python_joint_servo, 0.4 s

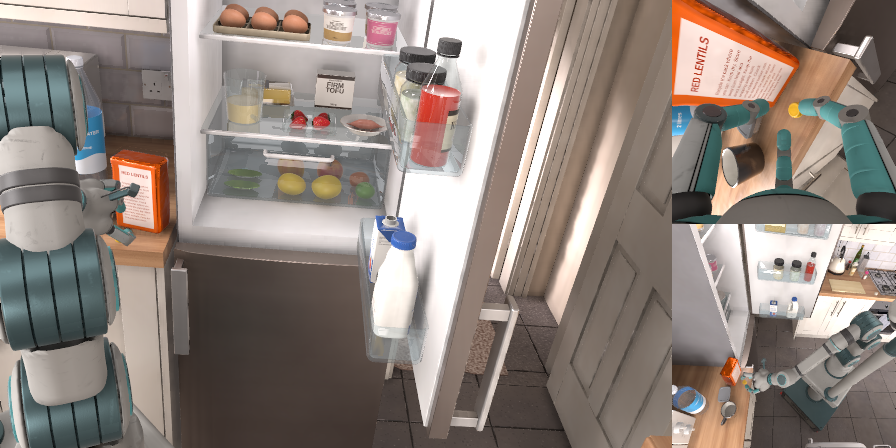R joints -68 -10 37 114 -100 27 -54, 349 525 55, 64 42 -64, -54 -35 -77, 46, tips 0 -33 179, 28 17 179, -28 16 179. Camera -177 -545 723, 66 57 -49, 69 -72 10
arm.servo_j([-1.194, -0.183, 0.648, 1.993, -1.749, 0.467, -0.940])
arm.gripper.move(0.046)
arm.move_thumb(0.000, -0.033, 0.179)
arm.move_index(0.028, 0.017, 0.179)
arm.move_middle(-0.028, 0.016, 0.179)

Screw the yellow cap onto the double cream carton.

arm.servo_j([-1.154, -0.124, 0.699, 1.907, -1.837, 0.455, -0.882])
arm.move_middle(-0.029, 0.017, 0.179)
